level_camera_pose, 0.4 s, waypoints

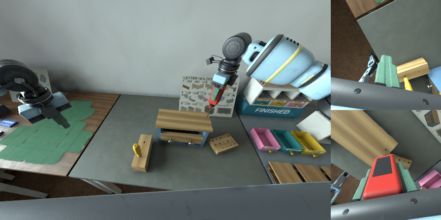R 237 313 416, -1 100 2, 68 -1 74, 42. L -395 348 271, 0 100 0, 69 0 73, 0. Base. Head -3 45. Camera 1424, 0 70 71, 100 0 0
R559578354499600502568499574042 L401587318500600500569500573000 B500500500 E500500

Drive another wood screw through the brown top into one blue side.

R560582354500600500568500573032 L401587318500600499569501573000
